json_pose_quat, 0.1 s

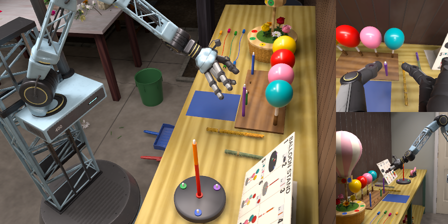R 697 499 1056, 78 26 -57, 31 -95 0, 52, tips 0 -39 175, 30 124 157, 0 36 178, -30 124 157. Base. Camera 1225 -536 1890, -50 56 -66, 81 58 -12
{"arm": {"position": [0.697, 0.499, 1.056], "rotation": [0.073, -0.876, -0.141, -0.455], "gripper": 0.052, "thumb": [0.000, -0.039, 0.175], "index": [0.030, 0.124, 0.157], "middle": [0.000, 0.036, 0.178], "ring": [-0.030, 0.124, 0.157]}, "base": [0.000, 0.000, 0.000]}

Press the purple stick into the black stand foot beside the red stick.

{"arm": {"position": [0.705, 0.527, 1.030], "rotation": [0.070, -0.882, -0.142, -0.443], "index": [0.030, 0.125, 0.158], "ring": [-0.030, 0.125, 0.158]}}
